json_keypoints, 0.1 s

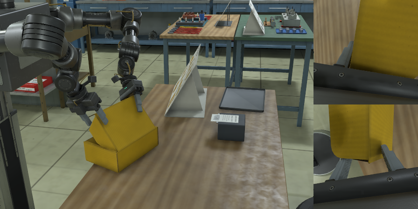R 412 -115 174, 29 34 -90, 95 -20 23, 64. L 512 54 145, 33 -62 -71, -70 34 -63, 46. Base. Camera 896 -1259 726, -20 90 -37, 98 21 -3
{"right": {"points": [377.8, -155.6, 281.5, 372.1, -106.9, 164.1, 452.5, -123.5, 183.7]}, "left": {"points": [472.6, 128.9, 230.2, 489.3, 65.7, 124.3, 535.4, 43.0, 165.7]}, "base": [0.0, 0.0, 0.000]}

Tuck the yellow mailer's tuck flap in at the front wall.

{"right": {"points": [374.4, -151.7, 276.3, 374.2, -103.4, 159.6, 448.7, -121.3, 178.8]}, "left": {"points": [469.9, 121.9, 231.5, 488.5, 62.3, 123.9, 535.8, 40.8, 164.0]}, "base": [0.1, 0.0, -0.001]}
